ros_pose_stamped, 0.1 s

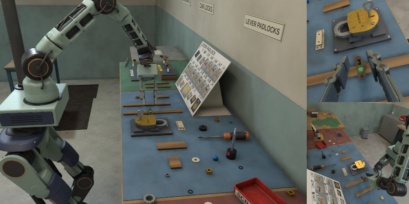R 485 74 64, 1 -71 -71, -100 -2 0, 40. Base. Camera 362 -1042 590, 11 90 -43, 99 -12 1
pose: {position: {x: 0.4847, y: 0.0744, z: 0.0643}, orientation: {x: 0.659, y: -0.647, z: 0.274, w: 0.268}}
gripper: {position: 0.0399}
base: {forward: 0.0000, left: 0.0000, turn_left: 0.000}

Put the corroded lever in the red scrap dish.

pose: {position: {x: 0.4841, y: 0.0752, z: 0.0493}, orientation: {x: 0.660, y: -0.648, z: 0.273, w: 0.265}}
base: {forward: 0.0000, left: -0.0002, turn_left: 0.000}
